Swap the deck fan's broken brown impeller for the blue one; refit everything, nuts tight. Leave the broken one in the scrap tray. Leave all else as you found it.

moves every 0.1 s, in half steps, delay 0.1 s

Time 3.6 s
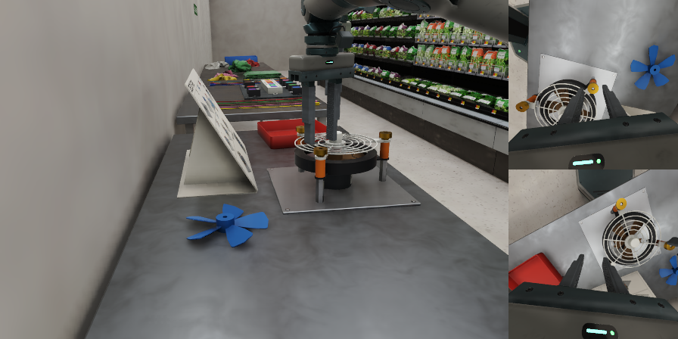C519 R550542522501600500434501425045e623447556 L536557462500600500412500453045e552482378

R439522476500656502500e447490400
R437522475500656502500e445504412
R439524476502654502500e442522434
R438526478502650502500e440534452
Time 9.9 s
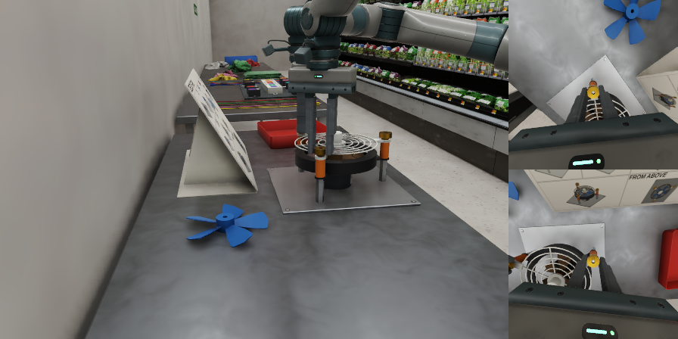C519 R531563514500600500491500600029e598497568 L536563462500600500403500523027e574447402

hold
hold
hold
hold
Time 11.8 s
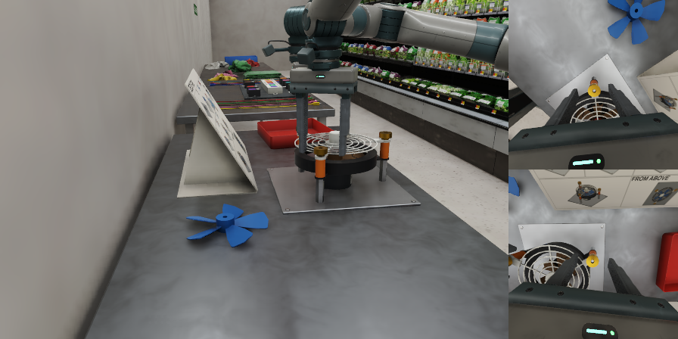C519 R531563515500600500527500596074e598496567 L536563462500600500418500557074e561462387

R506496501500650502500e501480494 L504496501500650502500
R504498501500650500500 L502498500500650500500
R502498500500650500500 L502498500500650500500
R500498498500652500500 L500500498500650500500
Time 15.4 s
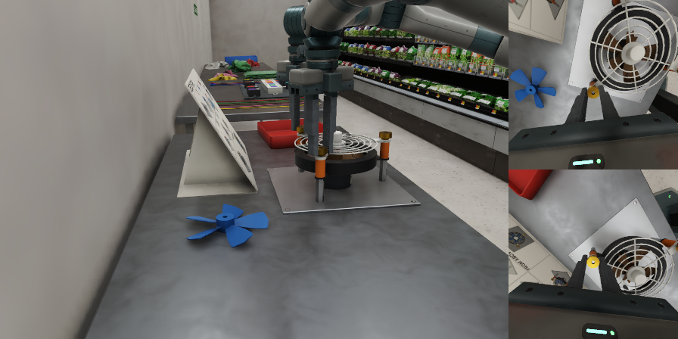C519 R531563514500600500586500449029e600489566 L536563462500600500576500565027e554477380

R504496501500350500500 L506498501502350500500
R504496501500350500500 L506496501502350500500e518462519
R504496501500350500500 L506496501500350500500
R504496501500350500500e494522501 L506496501502350500500
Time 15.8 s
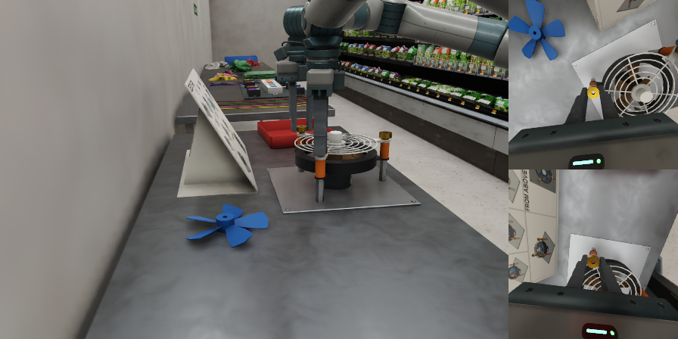C519 R531563515500600500595500531029e599493567 L536563462500600500501500600027e557470383

R504496499500350500500 L506496501502350500500
R504496499500352500500 L506496501502350500500
R504496501500350500500 L506496501502350500500e526456532
R506496501500350500500 L506496501502350500500
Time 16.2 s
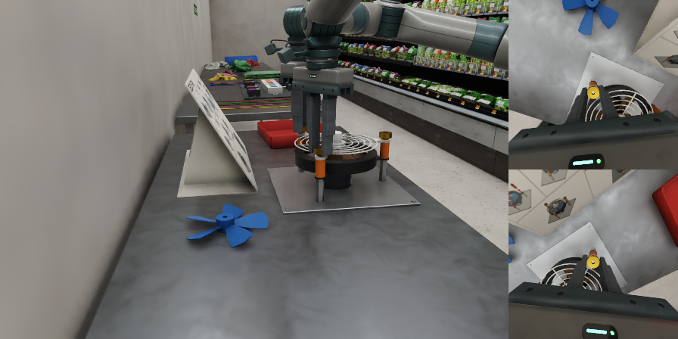C519 R531563514500600500540500592029e598497567 L536563462500600500425500567027e561463387

R506496501500350500500e492518497 L506496501502352500500
R506496501500368500500 L506496501500368500500
R506496501500412500500 L504496501500412500500e522470533
R506498501500454500500 L504496501500454500500
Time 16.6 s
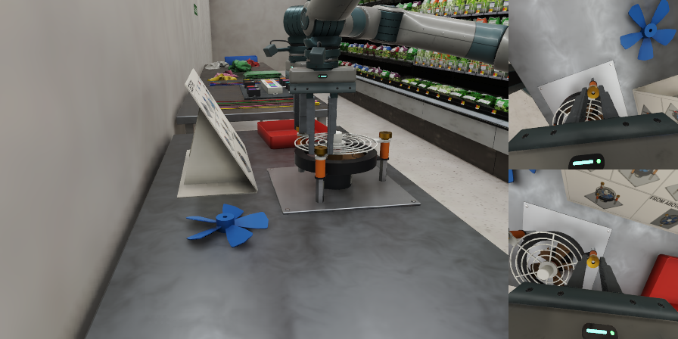C519 R531563514500600500462500592029e598499568 L536563462500600500400500493027e566455392

hold
hold
hold
R504498501500500500500
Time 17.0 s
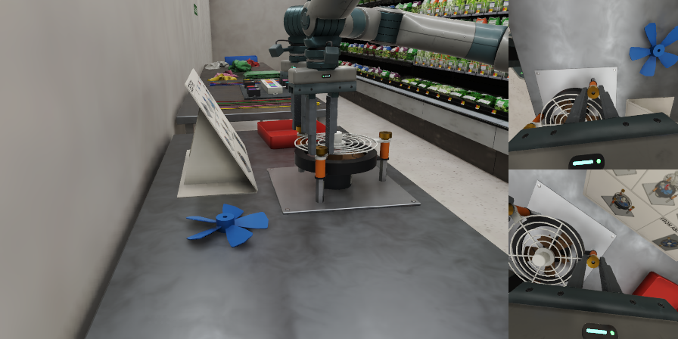C519 R531563514500600500450500587029e598499568 L536563462500600500402500481027e567454393

hold
hold
hold
R504498501500500500500
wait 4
R504498501500502500511 L504496503500500500513
hold
hold
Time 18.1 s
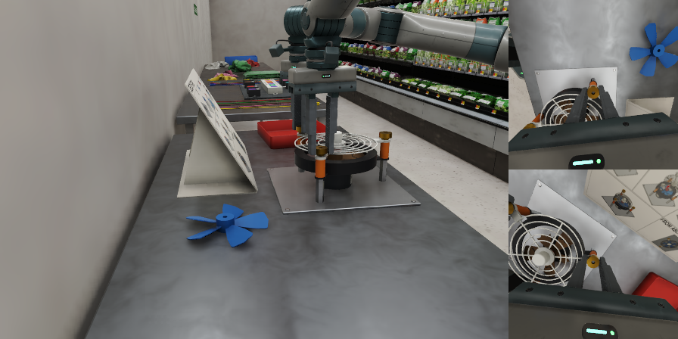C519 R531563514500600500450500586040e598499568 L536563462500600500402500481040e567454393

R502498498500500500500
R500498498500520500534 L502500498500520500534
R502498498500560500500 L502500498500558500500
R504498501500598500500 L502500498500598500500
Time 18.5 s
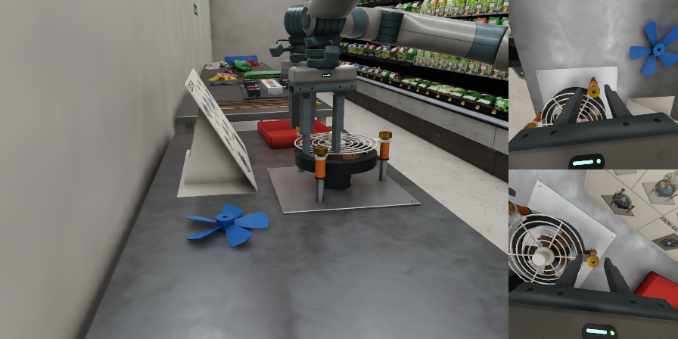C519 R531563515500600500455500589074e598499568 L536563462500600500401500486074e566455393

R504498501500626500500 L502500498500626500500
R502498500500640500500e499488494 L500498498500640500500
R502498498500648500500 L500498498500646502500
R502498498500650500500 L502498498500648502500
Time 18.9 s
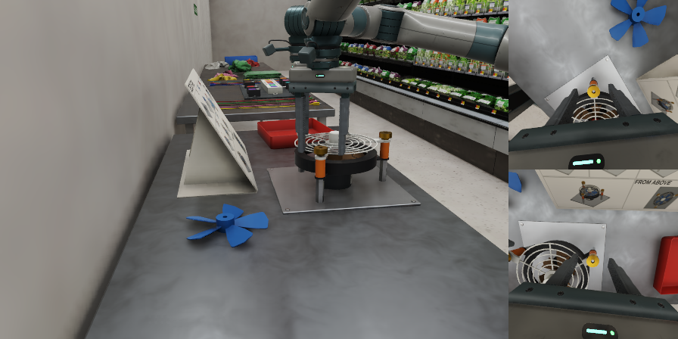C519 R531563515500600500523500597074e598497568 L536563462500600500415500553074e561463387

R502498498500650500500e501480492 L502498498500650500500
R502498500500650500500 L502498500500650500500
R502498500500652500500 L502498500500650500500e476548485
R502496500500652502500 L502500500500650500500
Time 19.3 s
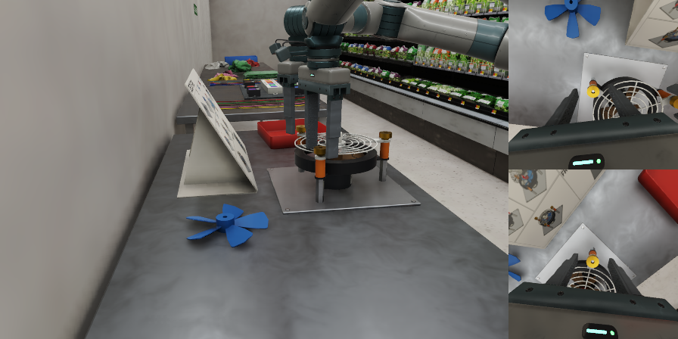C519 R531563515500600500588500547074e599493567 L536563462500600500484500599074e556471383

R502496500500652502500 L502498500500652500500
R504498501500650502500e503478492 L502498498500652500500e481544489
R502498498498650500500 L502498500500650500500
R502498498500650500500 L502500500500650500500
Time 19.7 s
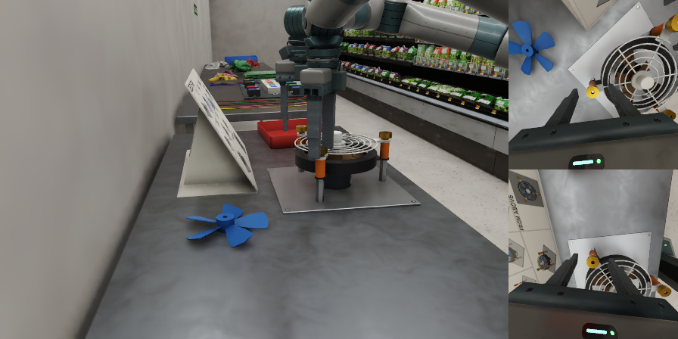C519 R531563515500600500593500464074e600489566 L536563462500600500564500577074e554477380

R502498498500652500500 L502498498500650500500e485538494
R502498500500652502500 L502498498500650500500
R502498500500652502500e502470486 L502498500500652500500
R504496501500650502500 L502498500500652500500
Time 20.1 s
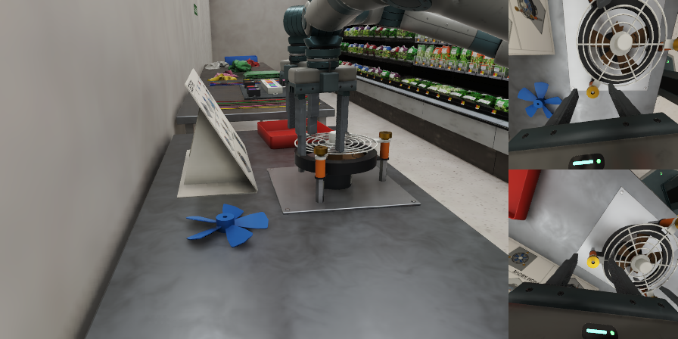C519 R531563514500600500533500406074e600485564 L536563462500600500600500502074e551483379

R502496498500650500500 L502498500500650500500
R502498498500650500500 L502500498500650500500e490532499
R502498500500650500500 L502500498500650502500
R502498500500640500460e501470478 L502498500500640502460
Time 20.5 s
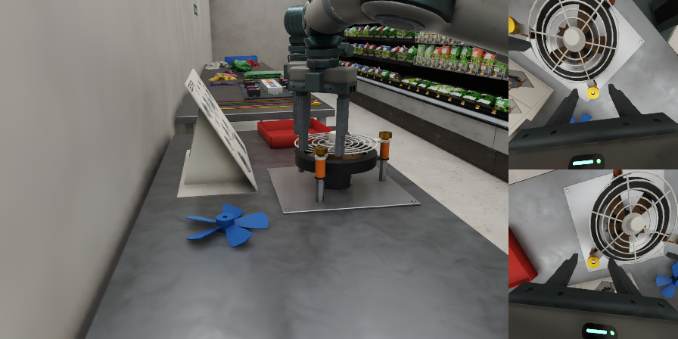C519 R531563514500600500451500413074e601480562 L536563462500600500567500426074e550488378

R502498500500600500460 L502498500500598500460
R502498500500554500460 L502498500500554500460
R502498500500520500466 L502498500500520500466
hold
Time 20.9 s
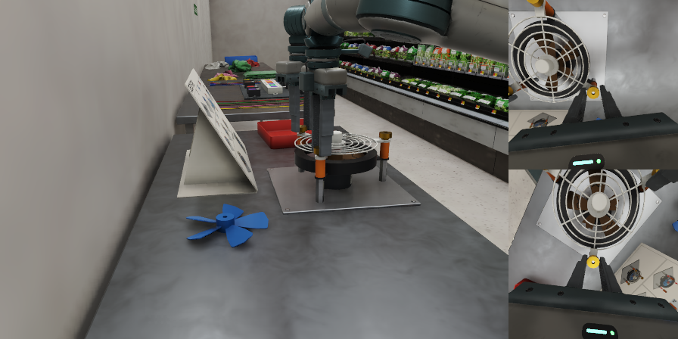C519 R531563514500600500413500450029e601476560 L536563462500600500520500402027e549491378

hold
R504498501500488500500 L502498500500490500500
R504498501500446500500 L502498500500448500500
R504498501500400500500 L502498500500404500500
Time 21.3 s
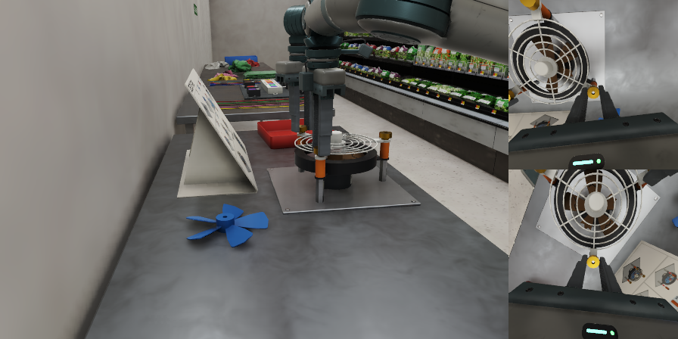C519 R531563514500600500415500448029e601477560 L536563462500600500522500402027e549491378

R504498501500366500500 L502498500500370500500e507476509
R504498501500352500500 L502498500500358500500
R504498501500348500500e492536513 L502498500500352500500
R504498501500348500500 L504498499500352500500
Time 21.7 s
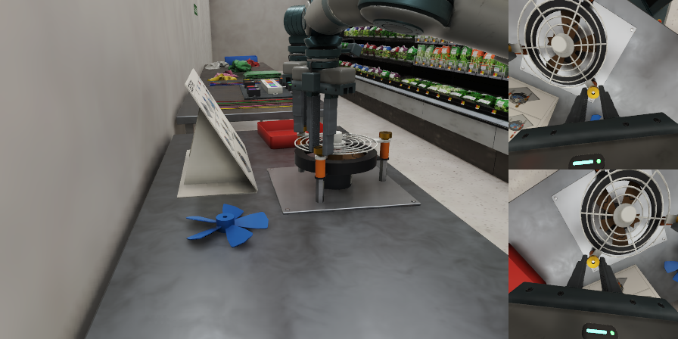C519 R531563514500600500470500405029e601482563 L536563462500600500580500439027e550486378

R504498501500346500500 L504498499500350500500e509470509
R504498501500346500500 L504498499500350500500
R504498501500346500500 L504498499500350500500
R504498501500346500500 L504498499500352500500e513468512
